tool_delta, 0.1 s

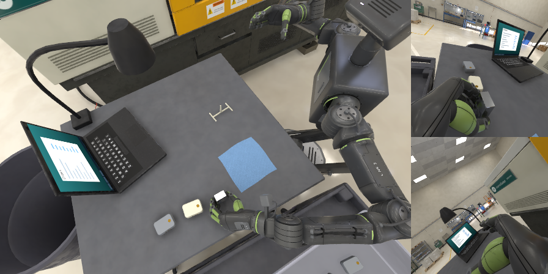R 173 459 650, -53 10 -84, -83 -24 50, 96, tips 15 -12 123, 21 106 124, 4 106 125, -13 107 122, -28 104 102. L -19 670 113, -36 61 71, 89 0 46, 34, tips 16 -23 125, 21 -72 126, 4 -72 125, -12 -66 122, -28 -70 109. Camera 1746, -9 89 45, 99 11 0

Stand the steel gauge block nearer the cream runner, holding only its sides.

R500500500 L500500500500500500482t501488497i500508498m500506499r500501500l500503500
